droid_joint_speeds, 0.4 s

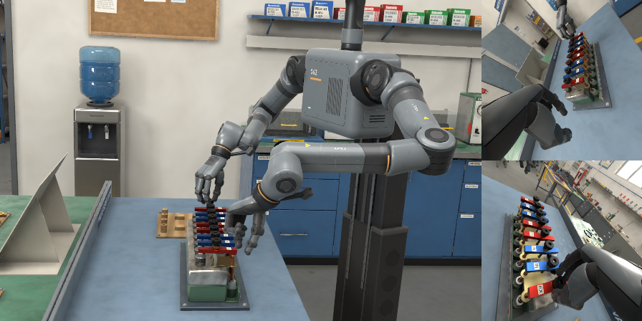R joints -5 57 -40 132 15 -53 36, 414 -169 180, 0 -2 -100, 90 44 -1, 25, tips 16 26 123, 25 67 125, 6 68 125, -13 40 65. L joints 15 64 -24 103 90 -58 -60, 538 300 217, 17 4 -98, -25 97 0, 13, tips 16 -26 123, 25 -67 125, 6 -43 74, -13 -40 67. Torso joints 891. Base. Camera 1128 1417 719, -44 -87 -23, -89 45 5

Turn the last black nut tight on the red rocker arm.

[0.97, 0.67, -0.48, -0.16, 2.23, 0.54, -2.31, 0.74, 0.000, 0.000, 0.000, 0.000, 0.000, 0.000, 0.000, 0.000, 0.000, 0.000, 0.000, 0.000, -0.01, 0.01, 0.01, 0.02, 0.01, 0.00, 0.01, 0.87, 0.000, 0.000, 0.000, 0.000, 0.000, 0.000, 0.000, 0.000, 0.000, 0.000, 0.000, 0.000, -0.004, 0.000, 0.000, 0.000]
